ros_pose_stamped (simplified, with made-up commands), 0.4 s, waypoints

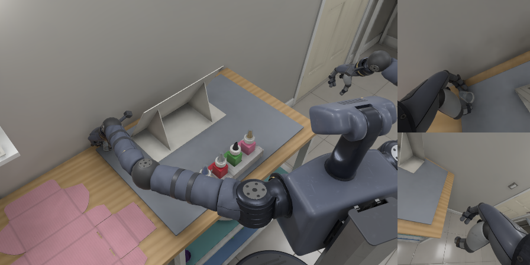R 490 -350 1113, 0 0 -100, 99 10 0, 40, tips 15 19 124, 24 74 125, 6 75 125, -10 40 66, -22 39 59. L 671 601 896, 1 0 -100, -81 -59 0, 34, tips 15 -22 124, 23 -72 125, 6 -72 125, -10 -40 66, -21 -39 60. Base. Camera -320 514 1985, 64 -21 -74, -31 -95 1
right_pose: {position: {x: 0.4903, y: -0.3500, z: 1.1133}, orientation: {x: -0.671, y: -0.742, z: 0.000, w: 0.000}}
right_gripper: {position: 0.0400}
right_thumb: {thumb_x: 0.0152, thumb_y: 0.0194, thumb_z: 0.1243}
right_index: {index_x: 0.0236, index_y: 0.0742, index_z: 0.1252}
right_middle: {middle_x: 0.0061, middle_y: 0.0746, middle_z: 0.1254}
right_ring: {ring_x: -0.0098, ring_y: 0.0400, ring_z: 0.0659}
right_little: {little_x: -0.0216, little_y: 0.0389, little_z: 0.0594}
left_pose: {position: {x: 0.6707, y: 0.6012, z: 0.8957}, orientation: {x: 0.892, y: -0.451, z: 0.004, w: 0.001}}
left_gripper: {position: 0.0344}
left_thumb: {thumb_x: 0.0150, thumb_y: -0.0224, thumb_z: 0.1242}
left_index: {index_x: 0.0234, index_y: -0.0717, index_z: 0.1251}
left_middle: {middle_x: 0.0063, middle_y: -0.0719, middle_z: 0.1251}
left_ring: {ring_x: -0.0097, ring_y: -0.0398, ring_z: 0.0663}
left_little: {little_x: -0.0209, little_y: -0.0388, little_z: 0.0596}
base: {forward: 0.0000, left: 0.0000, turn_left: 0.000}

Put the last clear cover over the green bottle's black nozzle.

right_pose: {position: {x: 0.4905, y: -0.3495, z: 1.1130}, orientation: {x: -0.673, y: -0.739, z: 0.000, w: 0.000}}
right_gripper: {position: 0.0392}
right_thumb: {thumb_x: 0.0145, thumb_y: 0.0194, thumb_z: 0.1243}
right_index: {index_x: 0.0235, index_y: 0.0737, index_z: 0.1251}
right_ring: {ring_x: -0.0098, ring_y: 0.0401, ring_z: 0.0652}
right_little: {little_x: -0.0207, little_y: 0.0388, little_z: 0.0591}
left_pose: {position: {x: 0.6704, y: 0.6011, z: 0.8920}, orientation: {x: 0.892, y: -0.451, z: 0.004, w: 0.000}}
left_gripper: {position: 0.0292}
left_thumb: {thumb_x: 0.0150, thumb_y: -0.0264, thumb_z: 0.1242}
left_index: {index_x: 0.0234, index_y: -0.0687, index_z: 0.1251}
left_middle: {middle_x: 0.0063, middle_y: -0.0679, middle_z: 0.1251}
left_ring: {ring_x: -0.0096, ring_y: -0.0397, ring_z: 0.0657}
left_little: {little_x: -0.0209, little_y: -0.0389, little_z: 0.0593}
base: {forward: 0.0000, left: 0.0000, turn_left: -0.001}
